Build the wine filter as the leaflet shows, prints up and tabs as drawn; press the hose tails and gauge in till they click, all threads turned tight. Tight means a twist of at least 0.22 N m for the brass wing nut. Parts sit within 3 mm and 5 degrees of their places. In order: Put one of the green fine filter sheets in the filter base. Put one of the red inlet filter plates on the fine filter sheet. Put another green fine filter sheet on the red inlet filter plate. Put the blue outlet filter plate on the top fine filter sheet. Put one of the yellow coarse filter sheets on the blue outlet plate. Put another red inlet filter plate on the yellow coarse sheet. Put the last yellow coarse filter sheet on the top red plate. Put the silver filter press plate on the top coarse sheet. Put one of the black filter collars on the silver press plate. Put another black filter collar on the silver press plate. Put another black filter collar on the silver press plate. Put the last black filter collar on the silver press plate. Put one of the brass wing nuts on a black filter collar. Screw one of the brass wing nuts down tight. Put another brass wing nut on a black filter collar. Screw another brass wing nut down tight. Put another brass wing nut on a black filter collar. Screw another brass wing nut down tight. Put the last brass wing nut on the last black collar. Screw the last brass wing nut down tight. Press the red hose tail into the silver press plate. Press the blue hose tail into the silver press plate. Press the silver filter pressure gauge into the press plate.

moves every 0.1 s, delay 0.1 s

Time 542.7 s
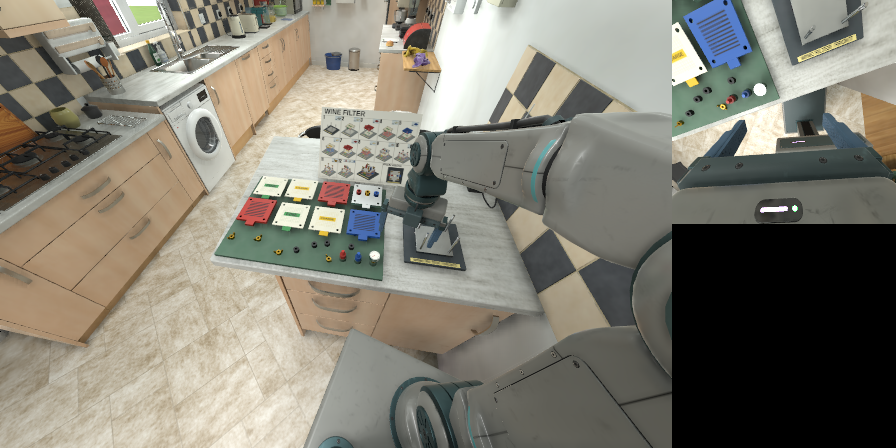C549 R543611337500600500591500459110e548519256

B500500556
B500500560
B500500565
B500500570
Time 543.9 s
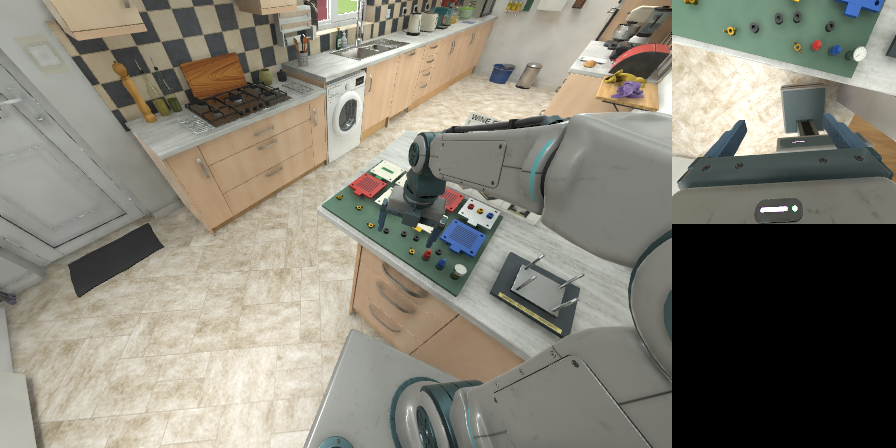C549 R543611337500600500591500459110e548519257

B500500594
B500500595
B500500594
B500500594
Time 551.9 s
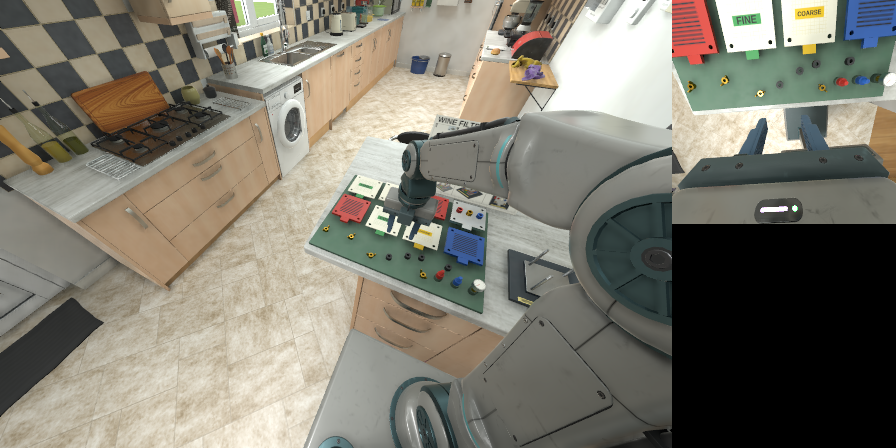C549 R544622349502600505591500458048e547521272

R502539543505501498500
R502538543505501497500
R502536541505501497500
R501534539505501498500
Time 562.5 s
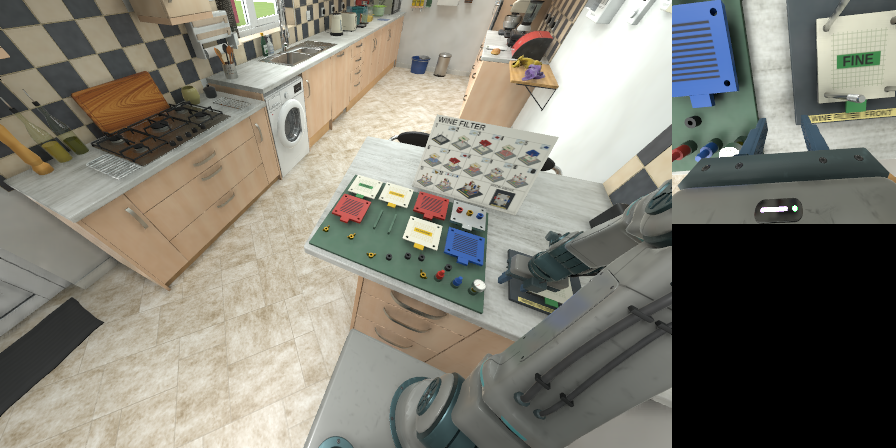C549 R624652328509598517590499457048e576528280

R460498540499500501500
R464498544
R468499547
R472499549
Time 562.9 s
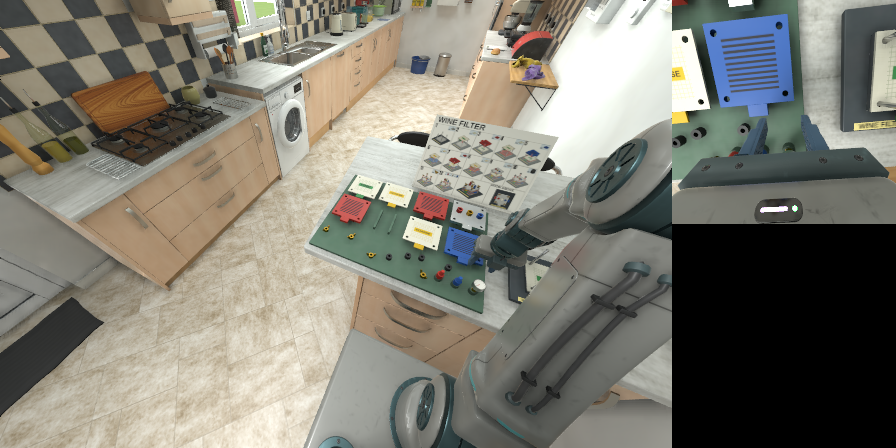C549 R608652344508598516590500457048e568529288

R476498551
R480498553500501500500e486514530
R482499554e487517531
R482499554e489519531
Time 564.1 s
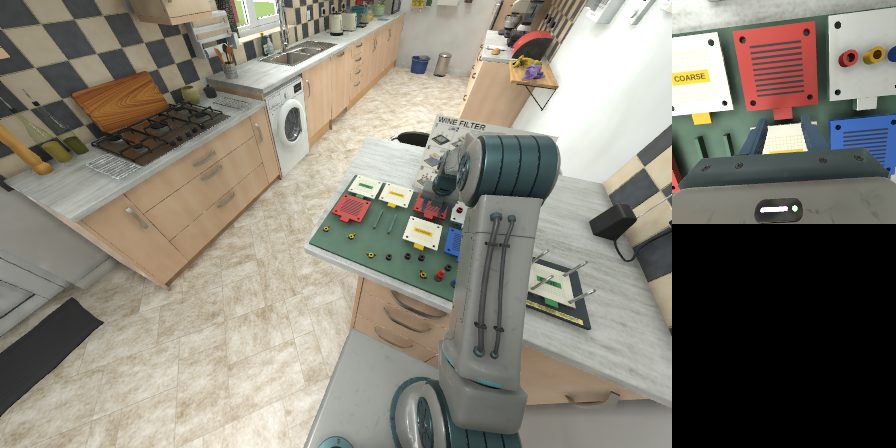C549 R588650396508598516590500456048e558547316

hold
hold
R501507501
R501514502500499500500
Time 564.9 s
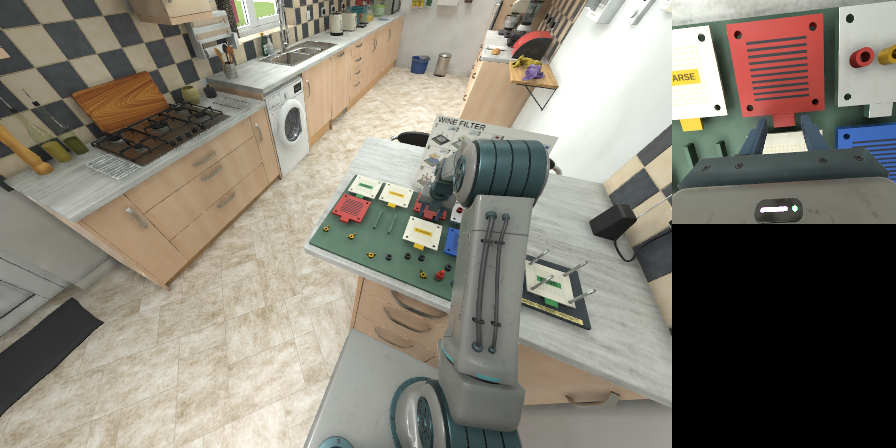C549 R589658397508598516590500457048e560551319

R500506500
hold
hold
R500500500500500500467
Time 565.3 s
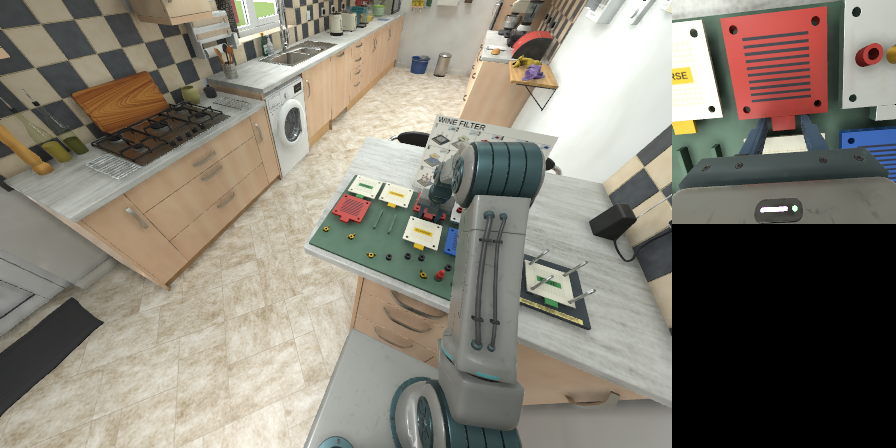C549 R589660397508598516590500457048e560552320

hold
hold
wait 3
R500490500
R501479499
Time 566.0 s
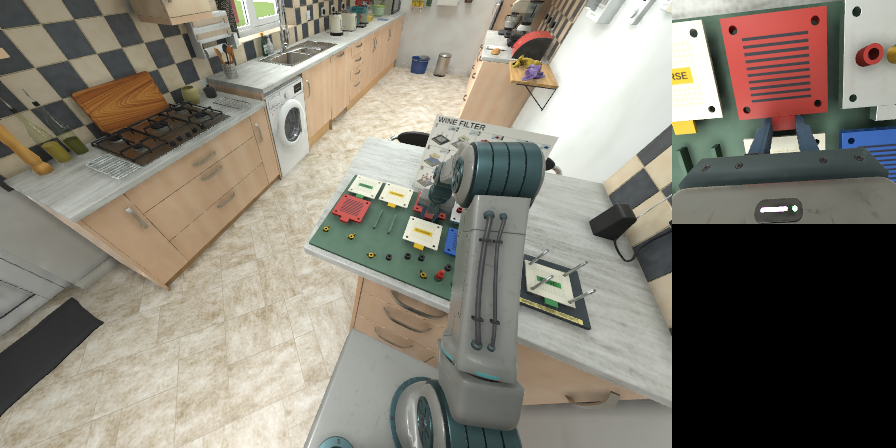C549 R588659397508598516590500457031e560551319

R506473495501505500500
R512475489501511500500
R519479482500516500500
R524482478500518500500
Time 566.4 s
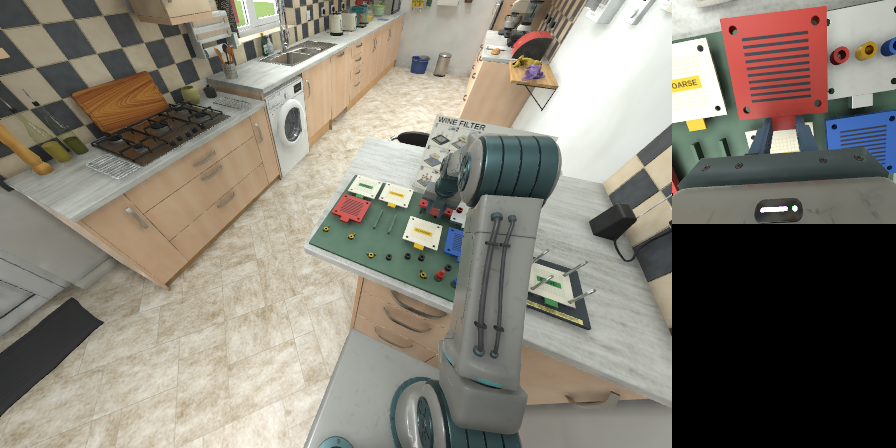C549 R593649393510598515584500446031e559546314

R527485475500519500500
R529488473500520500500
R529489474500520500500
R528489473500520500500
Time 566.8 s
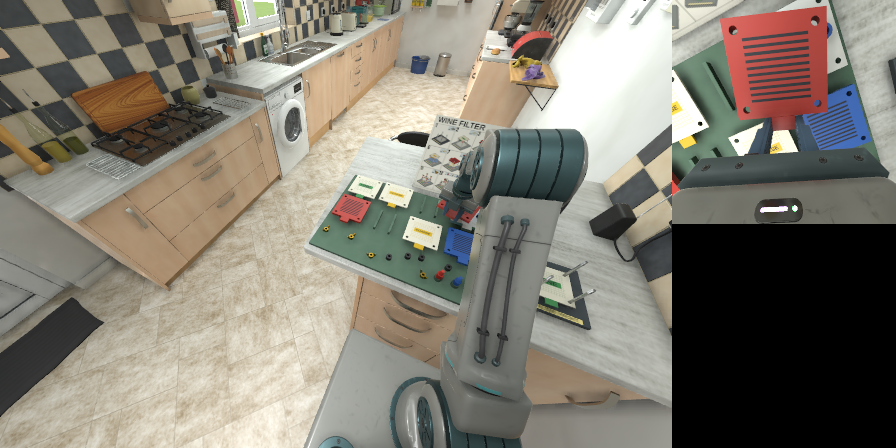C549 R604644383513598512566500425031e560542310

R528489474500519500500
R528489473500519499500
R528489474500520499500
R527489473500520500500
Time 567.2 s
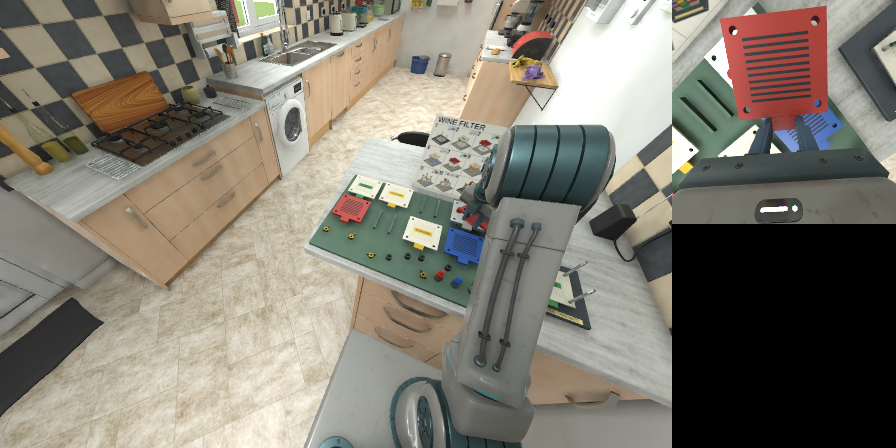C549 R615640372516598508543500410031e561539306

R527489474500520500500
R528489474500519500500
R528489473500519500500
R528489473500519500500
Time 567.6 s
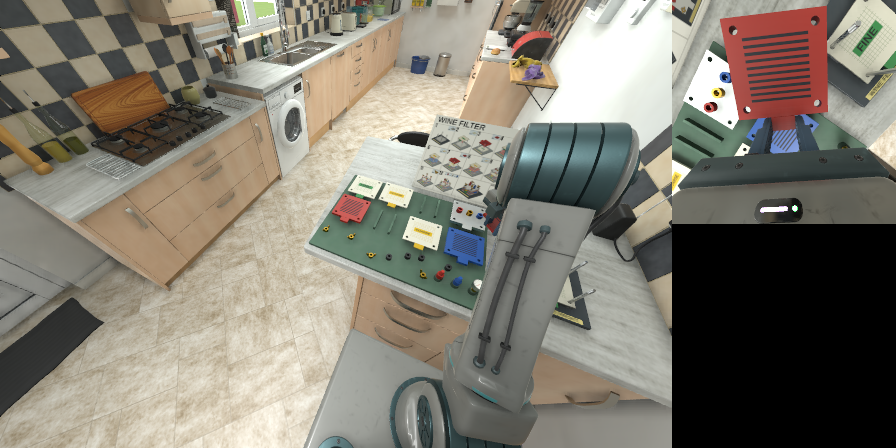C549 R626636361517599503517501401031e563537303

R527489473499520499500
R527489474499520499500
R527489474500520500500
R528489473500519500500
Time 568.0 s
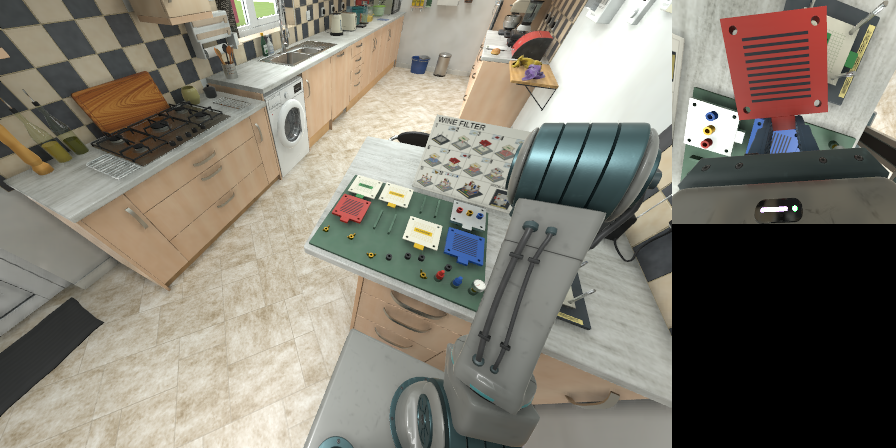C549 R637631351517599498489500401031e565536302

R528491473500519500500e507503501
R527493474500518499500
R522499478500516499500
R517503483500513499500
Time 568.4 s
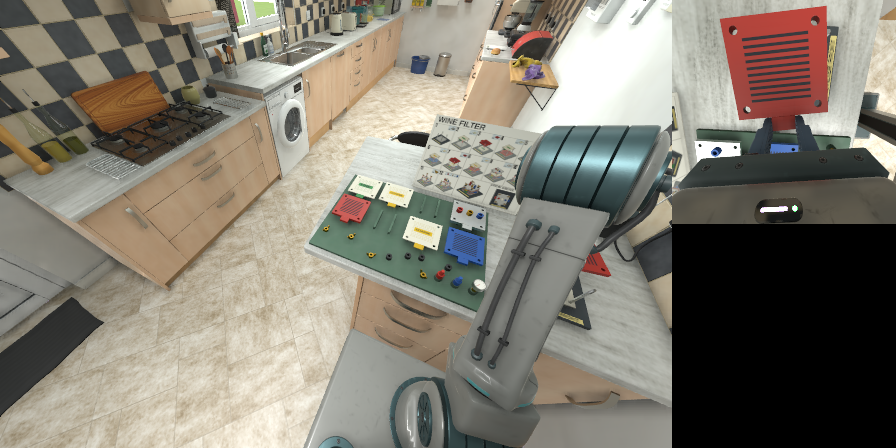C549 R648629341516599494465500406031e569537302

R510511490499509500500
R504515497499505500500
R500512500
hold
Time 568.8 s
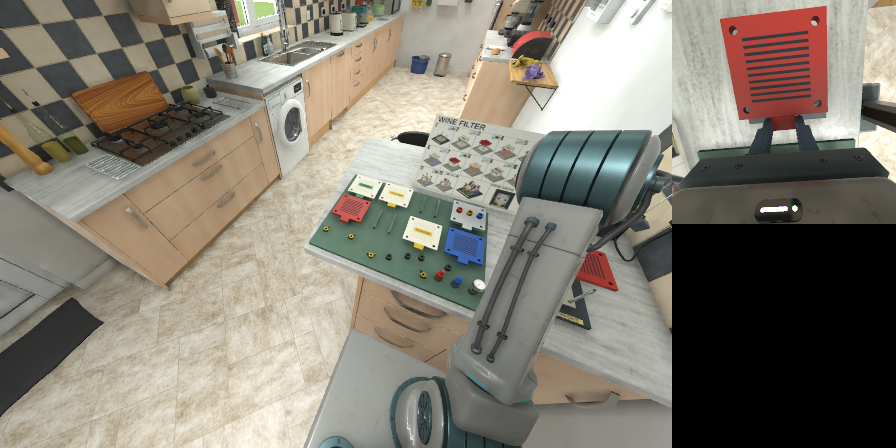C549 R650634338515599492457499410031e571540304

hold
R500500500
hold
hold
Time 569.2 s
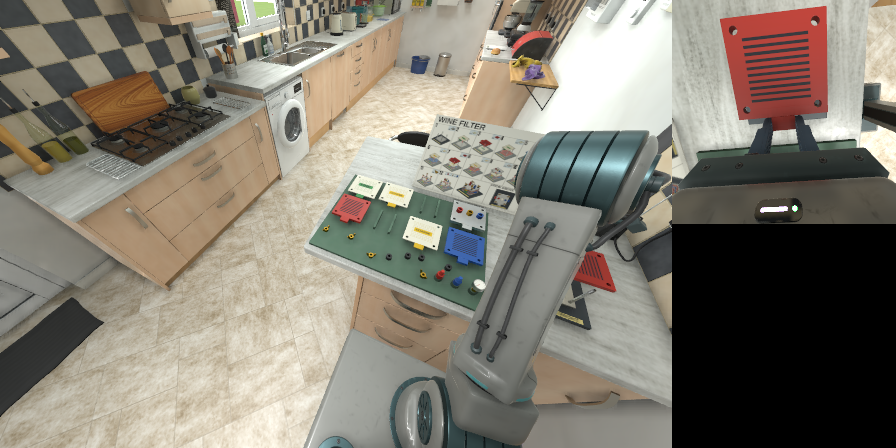C549 R650634338515599492457499410031e571540305

hold
R499501500
R497502500
R496503500
R496503500
R496504500
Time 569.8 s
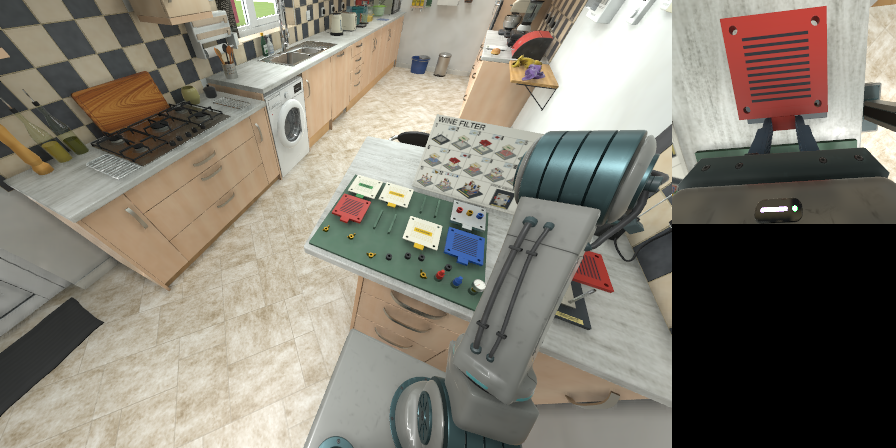C549 R649635338515598492457500410031e570540305

R497504500500501499500
R498505500
R499505499
R500505499
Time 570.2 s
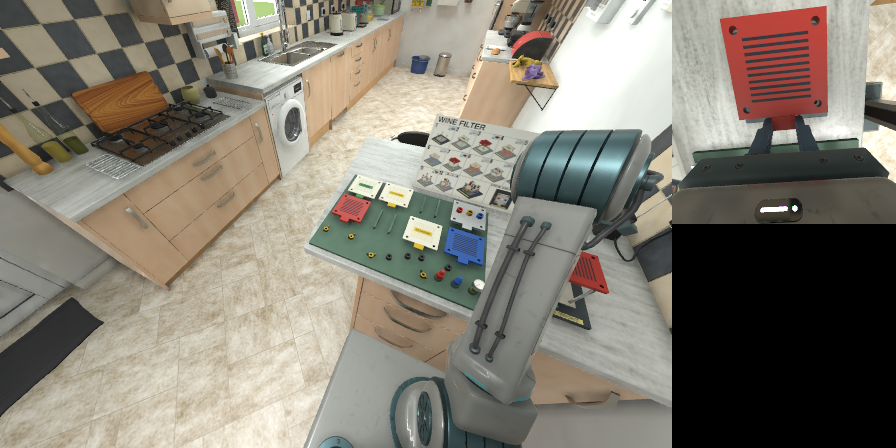C549 R648637338516598492456500410031e570540305

R500505499
R500505500
R500505500
R500505500
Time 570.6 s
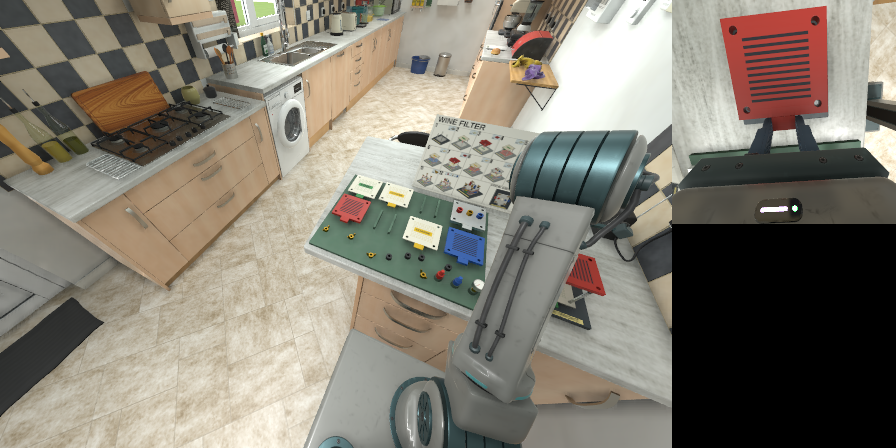C549 R648639338516598492456500410031e570541306

R500504500
R500503500
hold
hold
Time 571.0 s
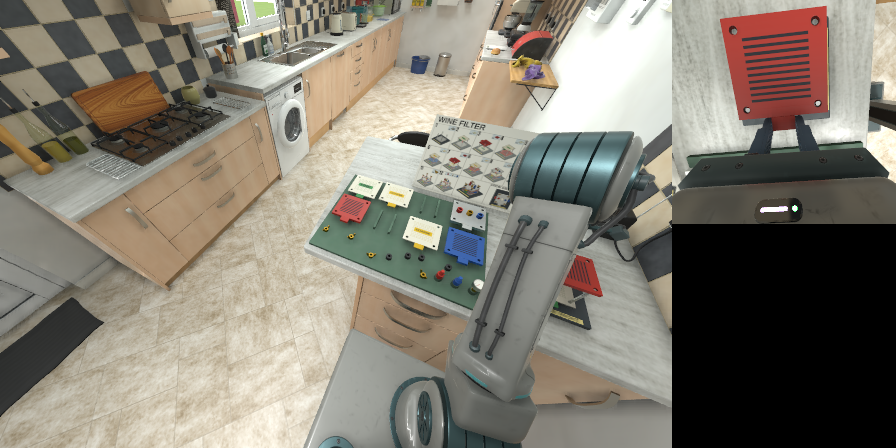C549 R648641338516598492456500410031e570541306

hold
R500509500
R500519500
R500527500
R500529500
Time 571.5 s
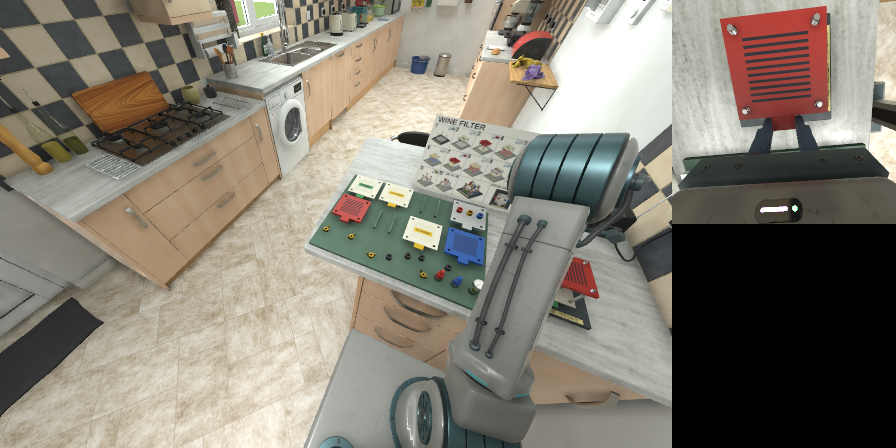C549 R648646338516598492456500410031e572544309

R500528499
R500526500
R500519500
R500512500
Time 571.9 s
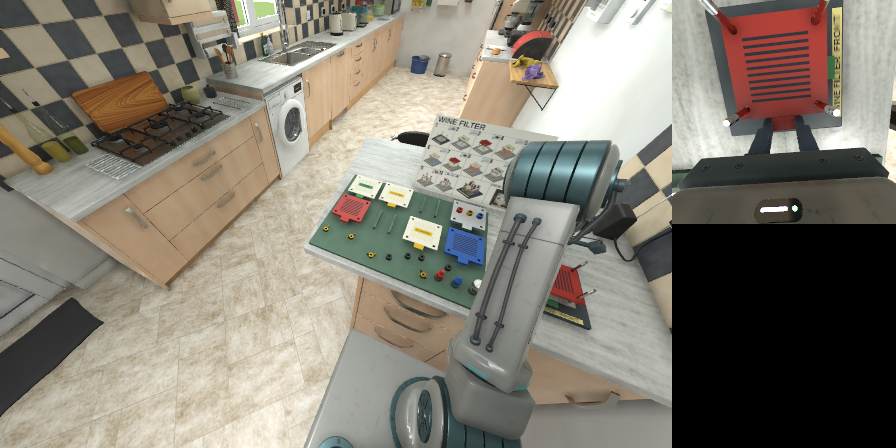C549 R648657338516598492456500410031e574548312

R500505500
R500502499
hold
hold
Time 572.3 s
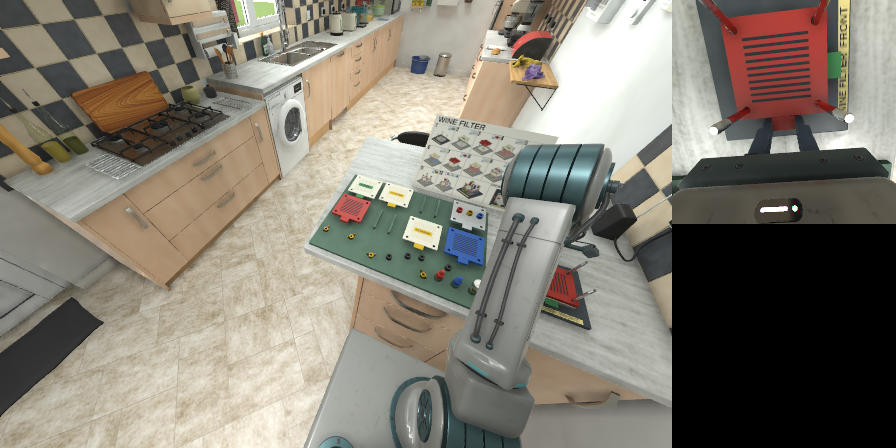C549 R648659338516598492456500410031e575549313

R500500500501500500513
hold
hold
hold
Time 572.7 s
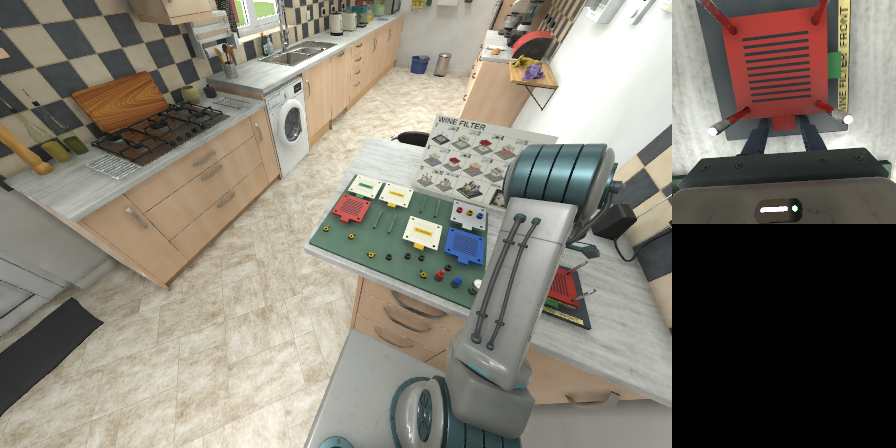C549 R648659338516598493456500410044e575548312

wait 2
R499492500
R497484502500498500500
R488482509500495500500
R477487517500491500500
R465494527499487500500
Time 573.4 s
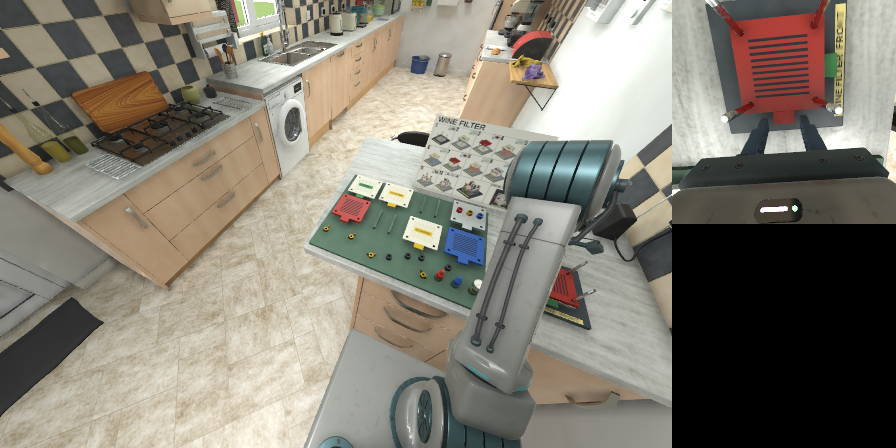C549 R645654340516598494460501408044e571545311

R458497532499484500504
R454500534500483500500
R453500534500483501500
R453500534500483501500
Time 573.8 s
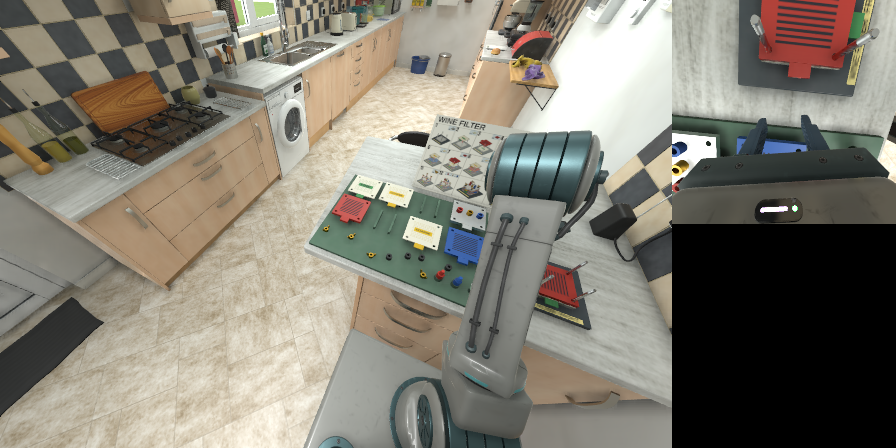C549 R628653353517598497481500402048e562543310

R454499535500483500500
R454500535500483500500
R454499535500483500500
R453500534500483500500
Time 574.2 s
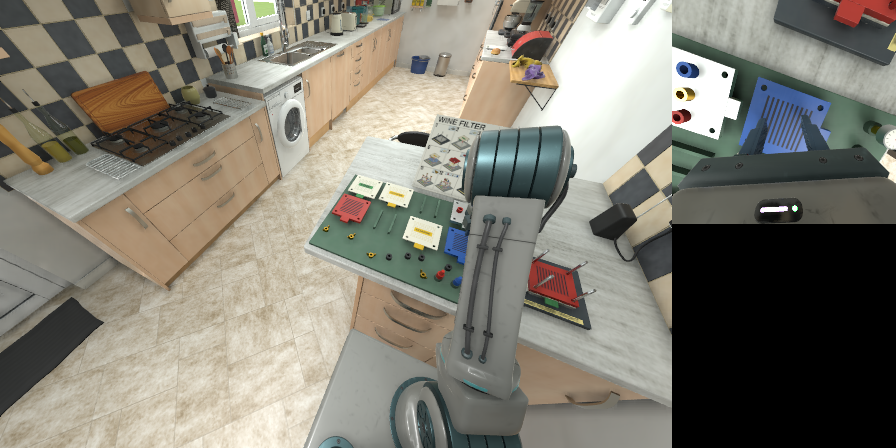C549 R609652367517598501504500400048e553543312

R453499534500483500500
R453500534500483501500
R454499535500483500500
R454500535500482500500
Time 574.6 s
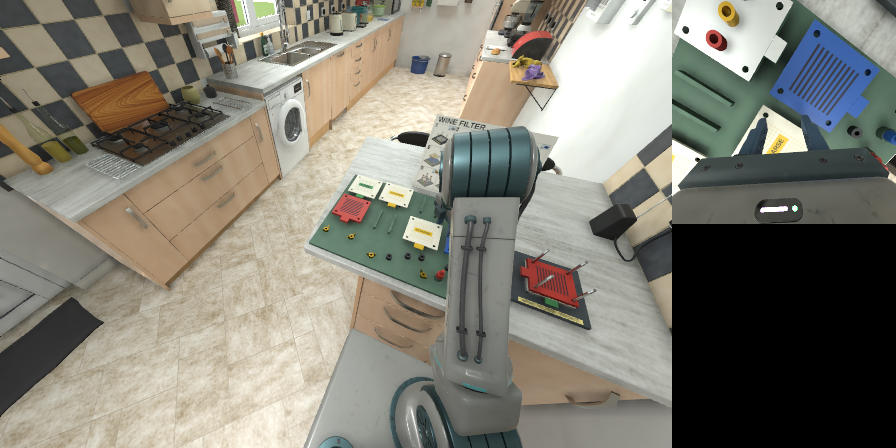C549 R591652380517599504528500404048e547545314

R452500535500482500500e482510509
R453500534501483501500e483511510
R453500534501483501500e484512510
R453499534500483500500e487514511
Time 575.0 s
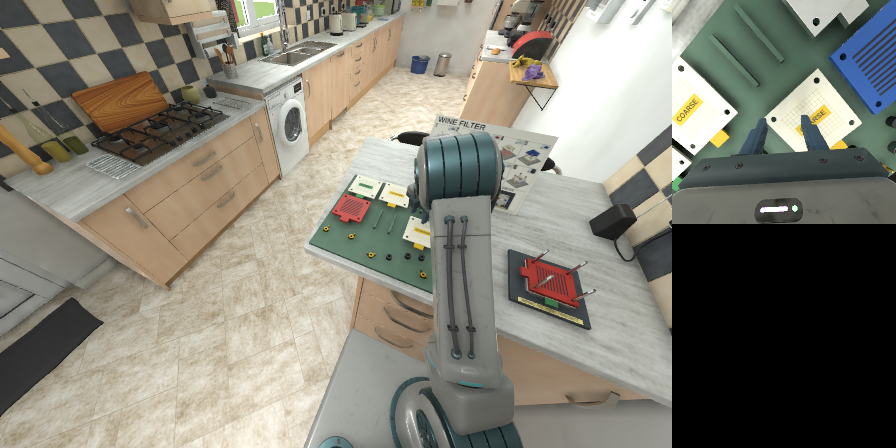C549 R572652394515599509550500414048e540549318

R453499535500483500500e488517512
R453500535500483500500
R453500534500483500500
R453500534500483500500
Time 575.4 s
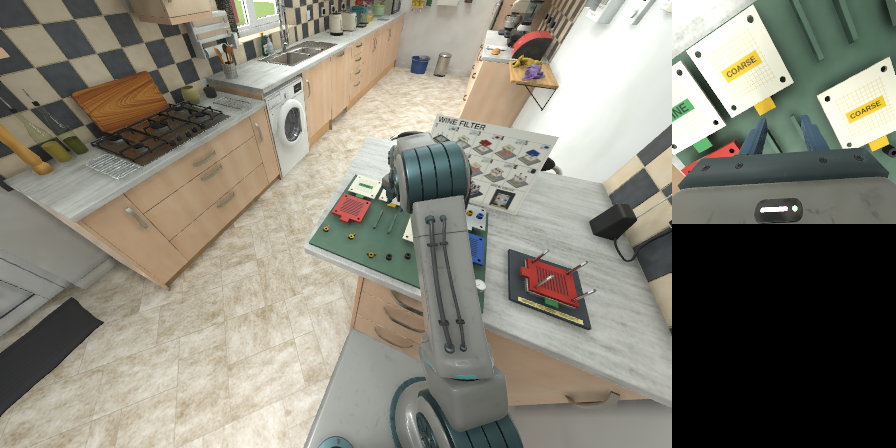C549 R553652408513599512569499428048e535557323

R453500534501483501500
R455500533501483501500
R458499530501484500500
R465500524500488500500
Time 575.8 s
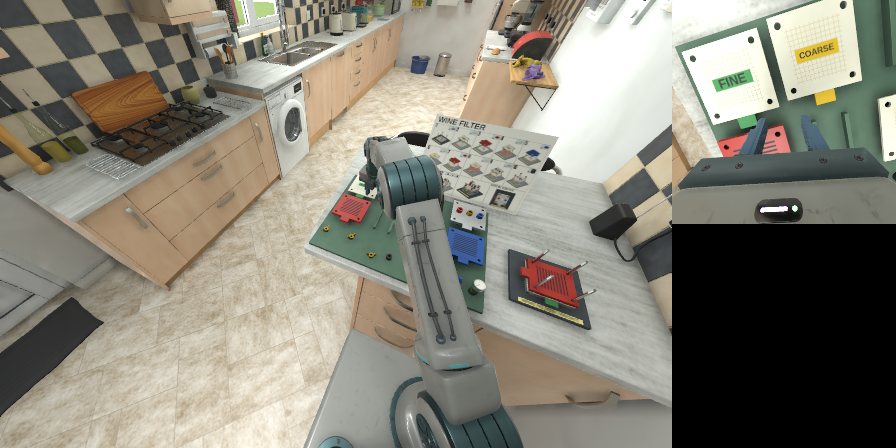C549 R534651421509599515584500446048e531568330

R475500517500491500500
R488500509
R496499503
hold
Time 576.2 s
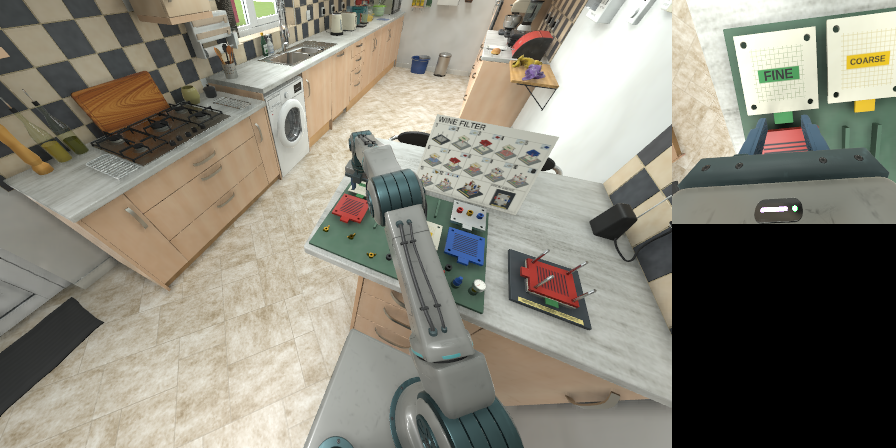C549 R525651427508599515590500455048e529575333

R500500500
hold
R500506499
R500516498501499500500
R499522497
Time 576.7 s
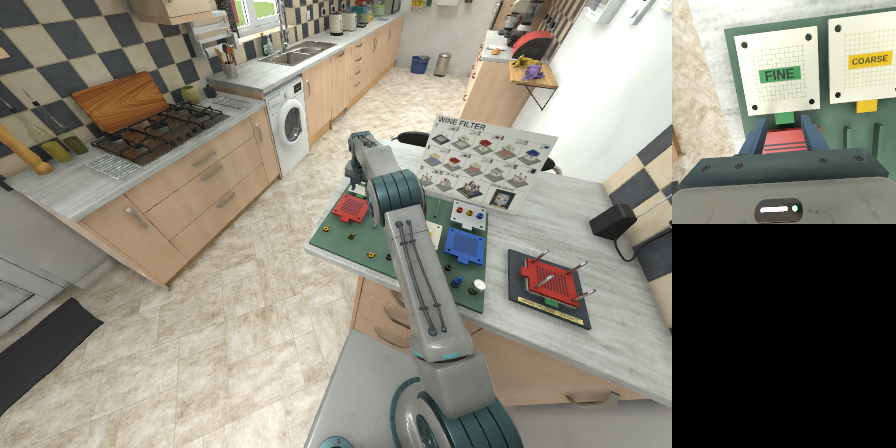C549 R525654427508598516590500456048e529575333

R499520498500499500500
R500513500
R501506500
hold
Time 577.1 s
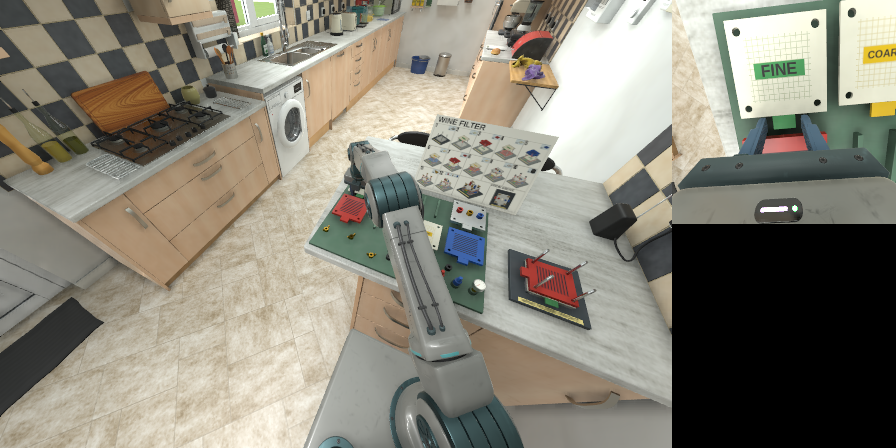C549 R525660427508598516590500456048e529577333

hold
R500500500500500500467
hold
R500500500
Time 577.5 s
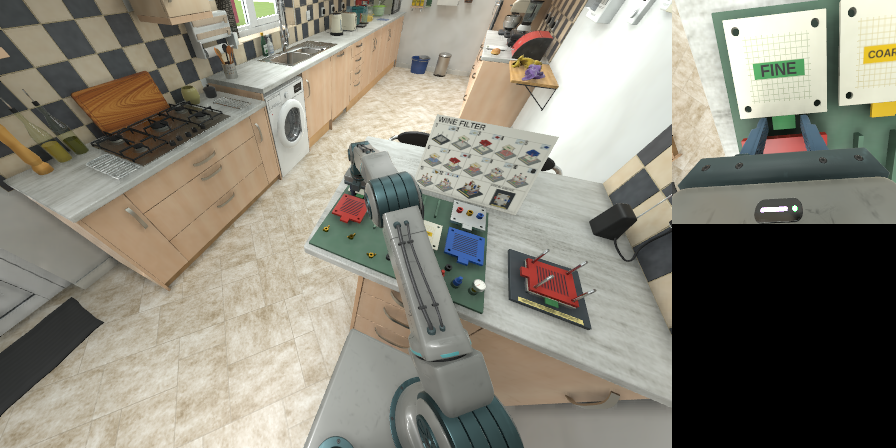C549 R525660426508598516590500456031e529577333

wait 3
R500489500
R502479499
R510473492
R520476483
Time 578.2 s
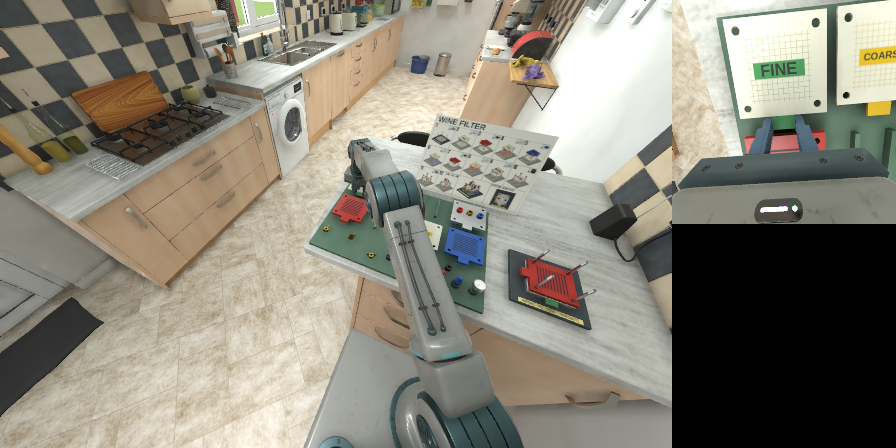C549 R525655426508598516590500457031e530573332

R532481473
R541486466
R546491462
R547492461
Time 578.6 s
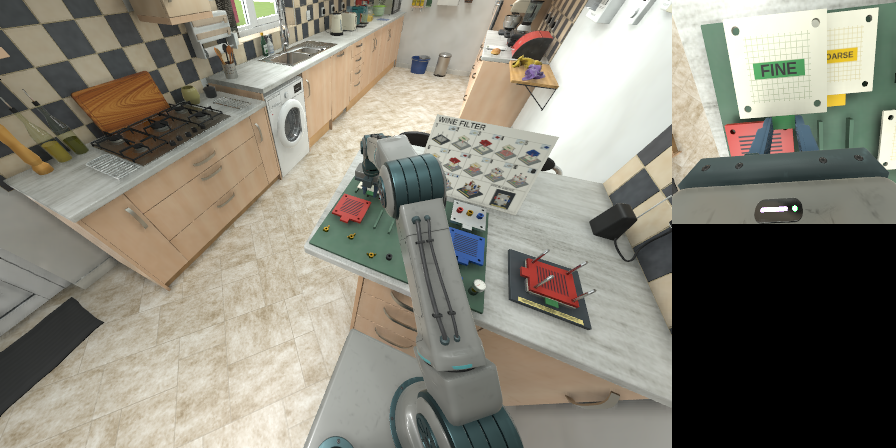C549 R539648415508598516590500457031e536556323

R547493461
R546492461
R546493461
R546493461
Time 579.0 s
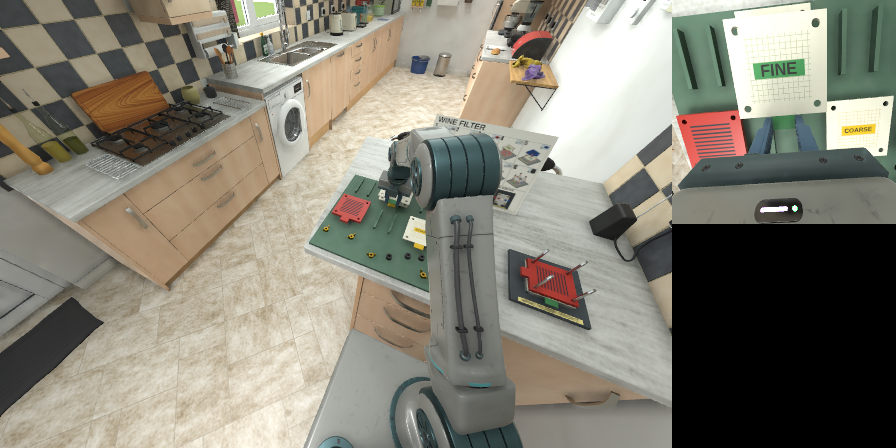C549 R557645400508598516590500457031e545544313

R546493461
R546493461
R546493462
R546493462
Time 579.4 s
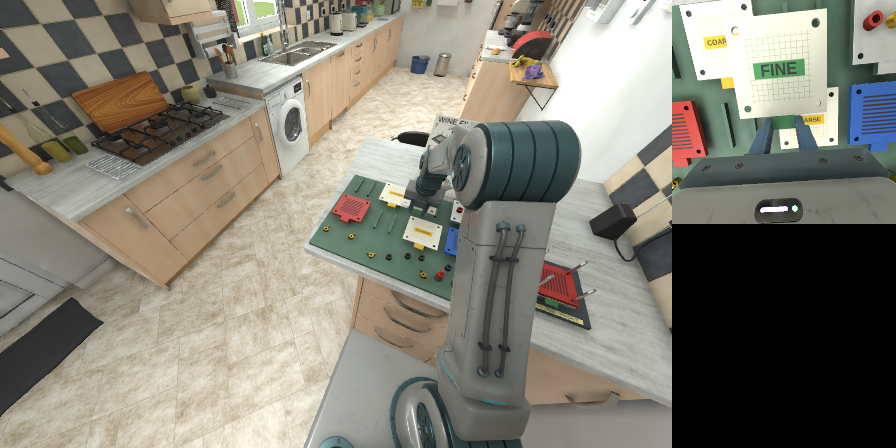C549 R576643384508598516590500457031e553536303

R546493462
R546493461e516488479
R546493461e515489480
R546493461e516491480
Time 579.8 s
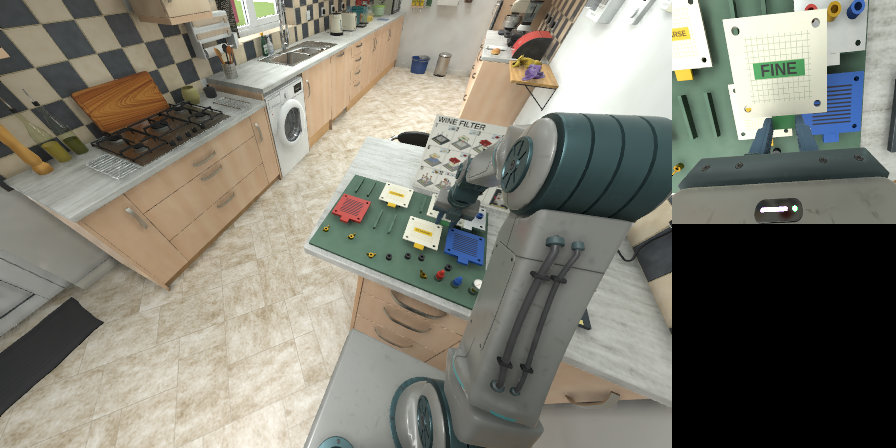C549 R594640369508598516590500457031e560531294

R547493461e517493480
R546493461
R546493462
R546493462
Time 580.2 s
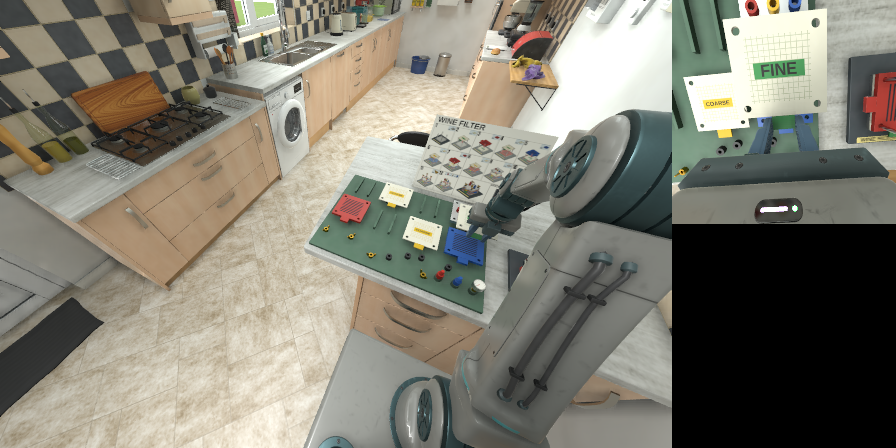C549 R613637353508598516590500457031e567528286

R546494461
R546494461
R546493461
R546493462
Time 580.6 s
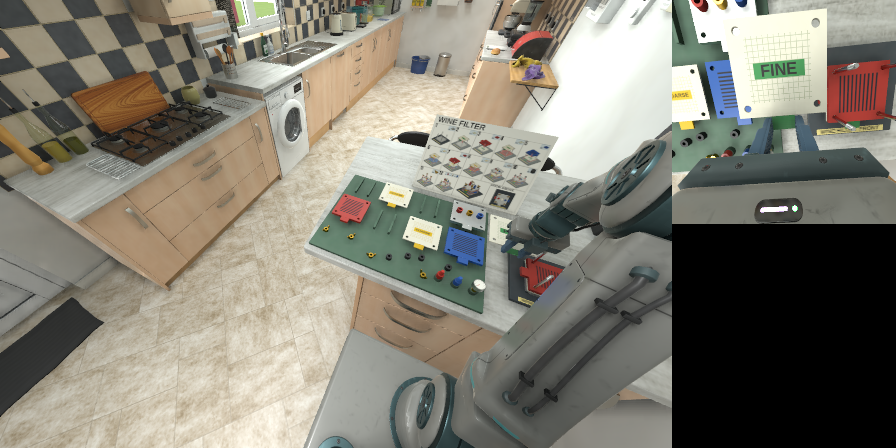C549 R631635338508598516590500457031e574527280

R546493462
R545494463
R540495466
R533499472
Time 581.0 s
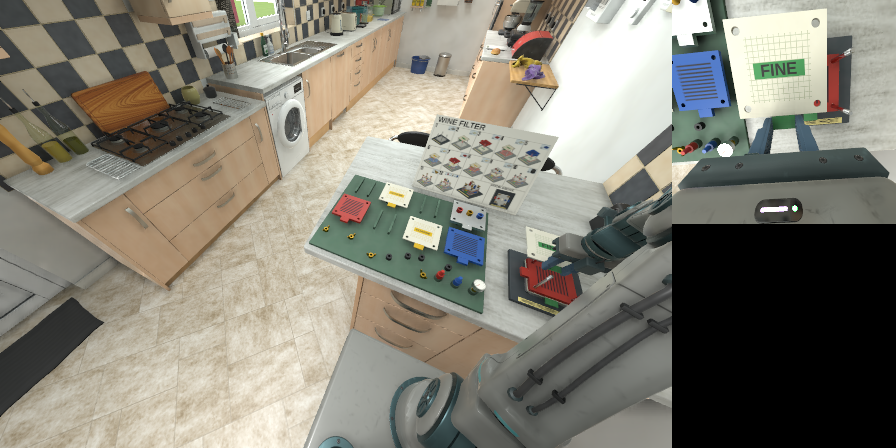C549 R650632323508598516590500457031e581528276

R521505482499500500500
R510510492
R503508498
hold
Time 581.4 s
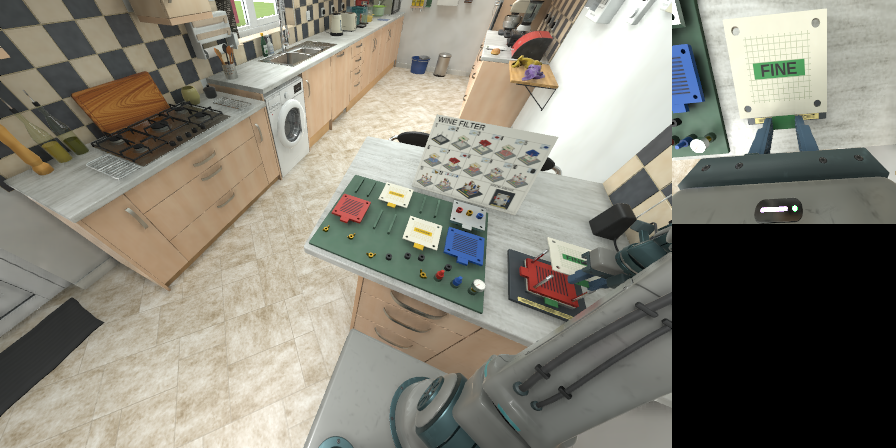C549 R657634316508599515590500457031e585530277

hold
hold
hold
R499501499
R499502498
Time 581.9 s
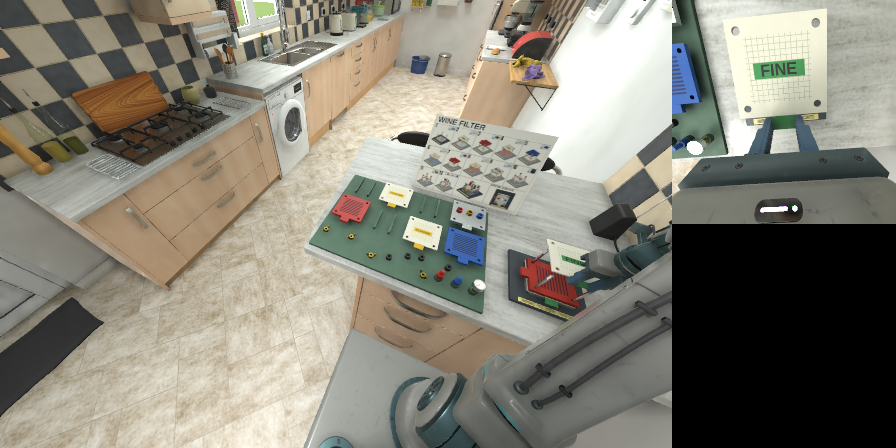C549 R657635316508599515590500457031e585530277

R498503496501500500500
R498503496
R498503496
R499503496500499499500
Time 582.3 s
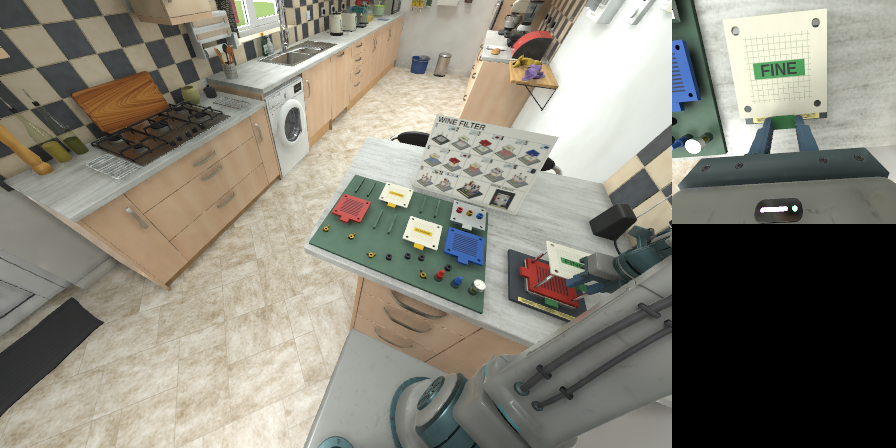C549 R657636315508598516590500457031e585530276

R499504497
R499504498
R500505499
R500505500
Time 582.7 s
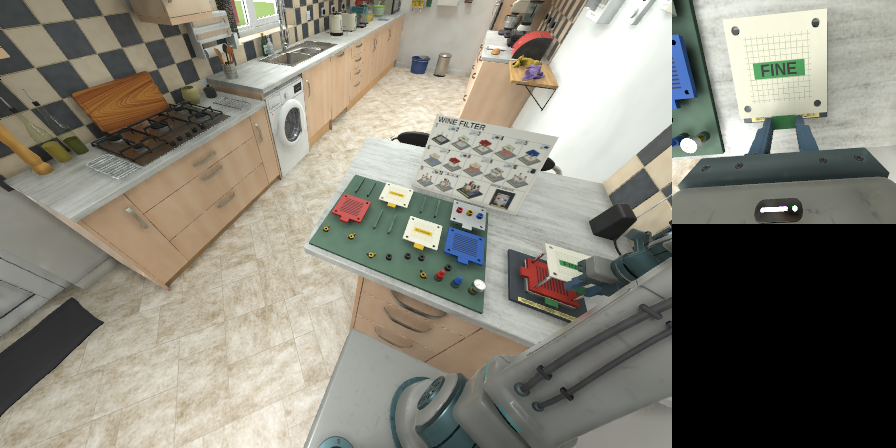C549 R656638314508598516591499458031e585530276

R500505500
R500505500
R500505500
R500505500
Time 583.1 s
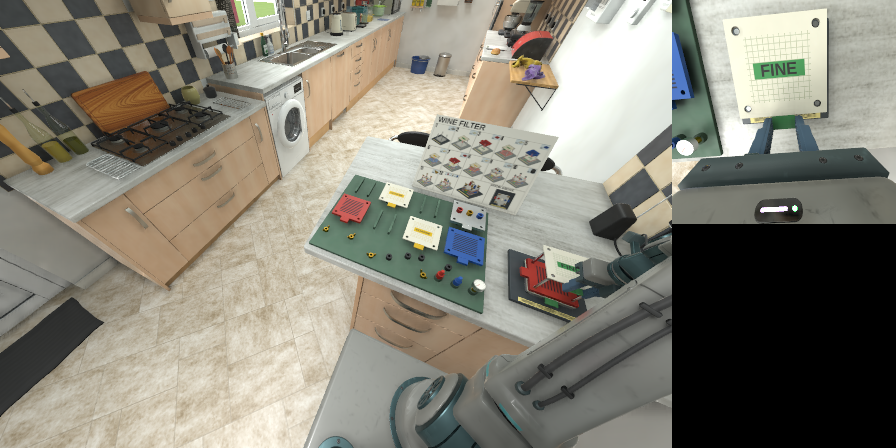C549 R656640314508598516591499458031e586530276

R500504500
hold
hold
hold
R500509500
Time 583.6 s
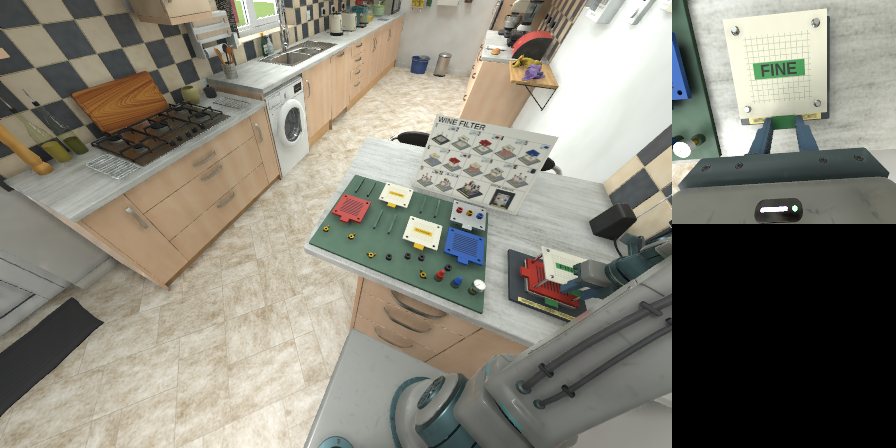C549 R656641314508598516591499458031e587531277

R500517500
R500525500
R500526500
R499525499
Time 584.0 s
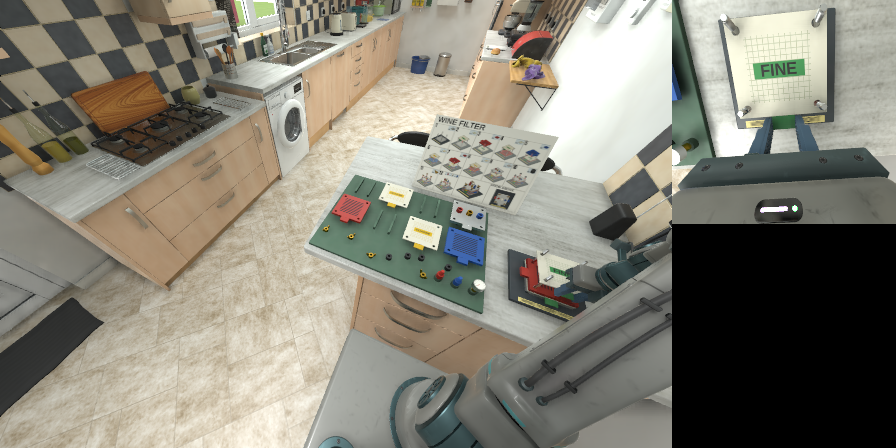C549 R656649314508598516591499458031e591534279

R500521500
R500516500
R500511500
hold
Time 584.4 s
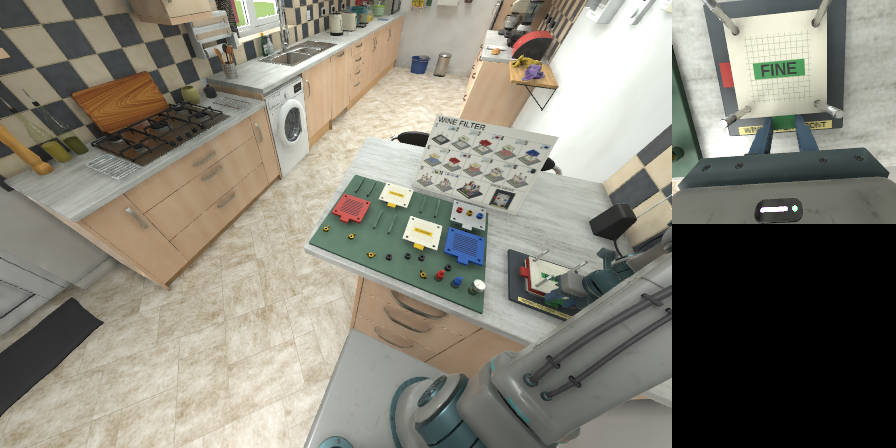C549 R656657314508598516591499458031e595536280

hold
R500500500
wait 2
R500500500500501500513
hold
